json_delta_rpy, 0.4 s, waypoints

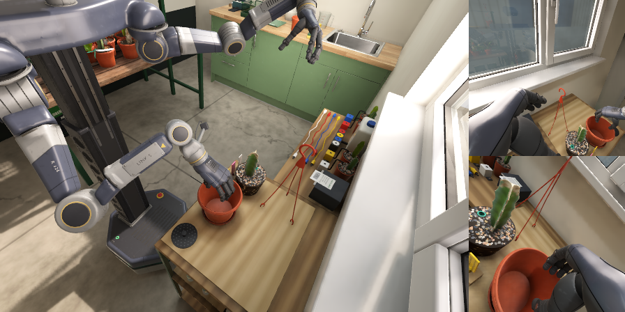R 503 13 165, 3 -4 -100, 98 17 3, 50, tips 15 14 125, 21 79 125, 4 79 126, -12 80 121, -27 82 109. L 532 408 495, -16 -61 -78, -92 37 -10, 96, tips 15 12 123, 21 -106 124, 4 -106 125, -13 -107 122, -28 -104 102. Base. Camera 717 -338 769, -29 62 -73, 86 51 9

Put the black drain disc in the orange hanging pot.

{"right": {"position": {"x": -26.3, "y": -87.3, "z": 3.4}, "rotation": {"roll": -1.1, "pitch": -1.3, "yaw": -0.1}, "grip": 0.53, "thumb": {"thumb_x": -0.2, "thumb_y": 0.1, "thumb_z": 0.0}, "index": {"index_x": 0.0, "index_y": 0.1, "index_z": 0.0}, "middle": {"middle_x": 0.0, "middle_y": -0.2, "middle_z": -0.1}, "ring": {"ring_x": 0.0, "ring_y": -0.5, "ring_z": 0.0}, "little": {"little_x": -0.2, "little_y": -0.2, "little_z": 0.0}}, "left": {"position": {"x": -1.8, "y": -0.5, "z": 0.6}, "rotation": {"roll": 0.0, "pitch": -0.1, "yaw": 0.0}}, "base": {"forward": 0.0, "left": 0.1, "turn_left": 0.0}}
